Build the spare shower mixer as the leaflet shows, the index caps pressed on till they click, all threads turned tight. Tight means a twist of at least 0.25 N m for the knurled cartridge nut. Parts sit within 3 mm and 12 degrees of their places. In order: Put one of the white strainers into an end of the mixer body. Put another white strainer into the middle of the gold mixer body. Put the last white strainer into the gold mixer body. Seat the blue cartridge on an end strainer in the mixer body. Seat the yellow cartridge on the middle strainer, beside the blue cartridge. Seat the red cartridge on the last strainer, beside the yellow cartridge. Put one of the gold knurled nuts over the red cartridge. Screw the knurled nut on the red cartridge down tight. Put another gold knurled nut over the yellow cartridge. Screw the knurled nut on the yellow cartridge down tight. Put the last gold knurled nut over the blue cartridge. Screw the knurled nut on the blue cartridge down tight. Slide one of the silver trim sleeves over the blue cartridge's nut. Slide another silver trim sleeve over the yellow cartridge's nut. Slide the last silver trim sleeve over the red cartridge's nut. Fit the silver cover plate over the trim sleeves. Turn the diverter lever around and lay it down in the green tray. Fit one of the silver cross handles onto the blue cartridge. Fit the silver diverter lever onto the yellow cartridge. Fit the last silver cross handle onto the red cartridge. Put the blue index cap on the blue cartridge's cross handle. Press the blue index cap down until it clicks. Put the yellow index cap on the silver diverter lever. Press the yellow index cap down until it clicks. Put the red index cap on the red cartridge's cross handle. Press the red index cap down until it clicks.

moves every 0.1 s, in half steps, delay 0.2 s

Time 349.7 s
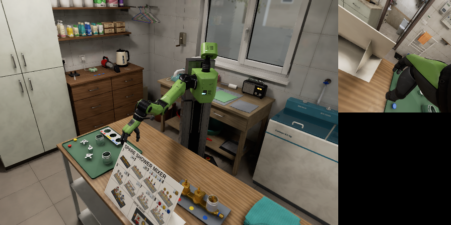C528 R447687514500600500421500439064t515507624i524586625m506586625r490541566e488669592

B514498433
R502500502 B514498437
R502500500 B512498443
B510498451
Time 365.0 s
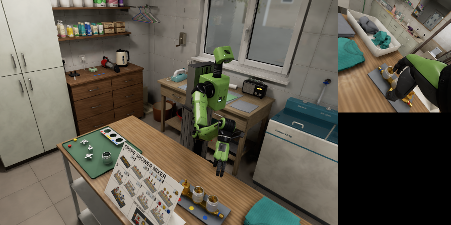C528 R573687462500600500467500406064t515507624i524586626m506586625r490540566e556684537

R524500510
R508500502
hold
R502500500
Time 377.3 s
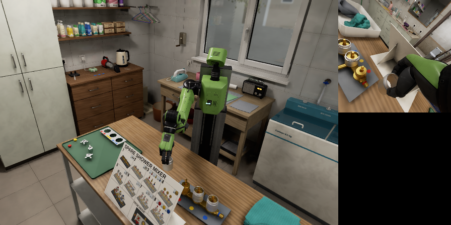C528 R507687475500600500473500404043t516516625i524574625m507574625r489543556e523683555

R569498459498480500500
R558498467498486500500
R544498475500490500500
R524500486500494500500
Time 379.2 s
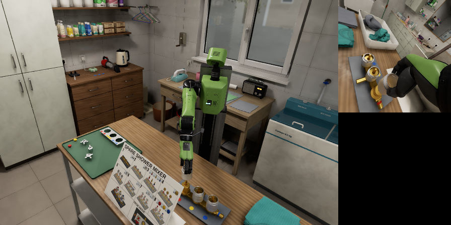C528 R530688462500600500496500400043t516516625i524574625m507574625r489543556e535675549

R500538500
R502522500
hold
R500502500
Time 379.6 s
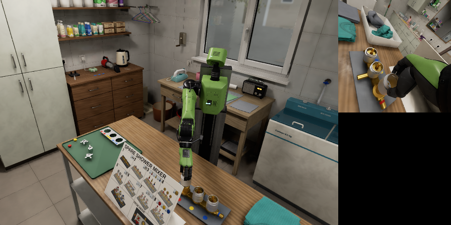C528 R530699462498600499499499400043t515516624i524574625m507574625r489543556e535681552

hold
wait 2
R500500502
hold
R502502502
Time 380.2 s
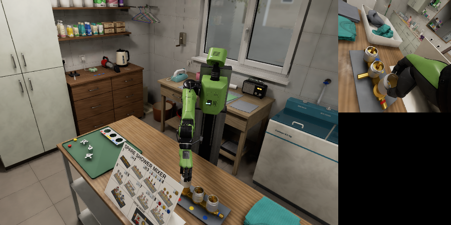C528 R530700462498600499499499400043t515516624i524574625m507574625r489543556e536682552

R502506500500498500500
R502510500
R500510500
R500510500500500500500
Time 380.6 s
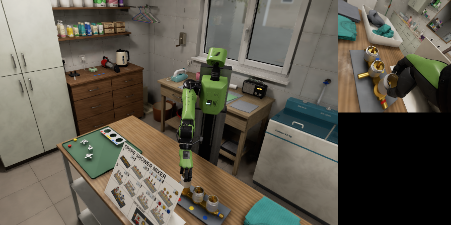C528 R530701462498600499499499400043t515516624i524574625m507574625r489543556e536683552

R500510500
R500510500
R500510500
R500512500
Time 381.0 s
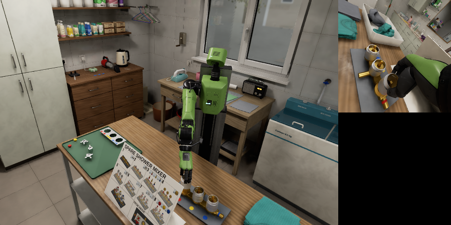C528 R530703462498600499499499400043t515516624i524574625m507574625r489543556e536684553

R500512500
R500510500
R500510500t502521496i499491499m499488496
R500510500
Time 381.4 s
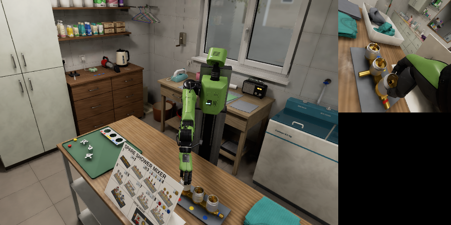C528 R530706462498600499499499400043t515516624i524574625m507574625r489543556e536685553

R500510500
R500510500
R500512500
R500510500
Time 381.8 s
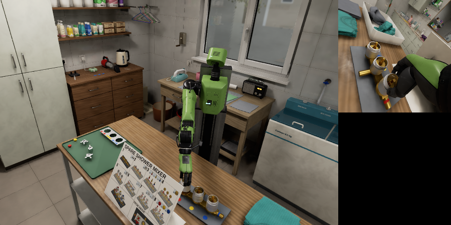C528 R530708462498600499499499400043t516516624i524574626m505574625r489543556e536686554

R500510500
R500510500
R500510500
R500510500
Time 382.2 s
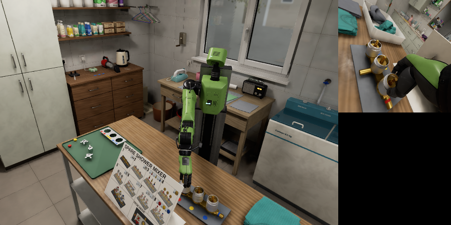C528 R530711462498600499499499400043t516516624i524574626m505574625r489543556e536687554

hold
hold
R500500500
hold
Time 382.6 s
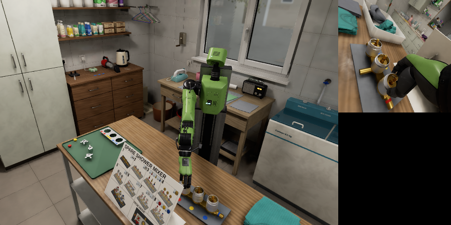C528 R530712462498600499499499400043t516516624i524574626m505574625r489543556e536687555

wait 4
R500500502t500511498i500495499m500494498
R500498502t501500500i500499500m500499500
Rt500498500i500502500m500501500
Rt500498500i500503500m500503500
R500498500t500497500i500504500m500504500
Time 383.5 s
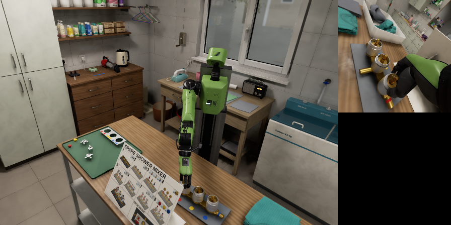C528 R530712462498600499499499400045t516515624i524574626m505575625r489543556e536688555

R500496500t500493500i500509500m500508500r500499502
R500488500i500509500m500508500r501498506
R500476500t499496500m501506500r501497507
R500464500500502498500r501498506
R500456500500504498500t500497500i500504500m501504500r500500505
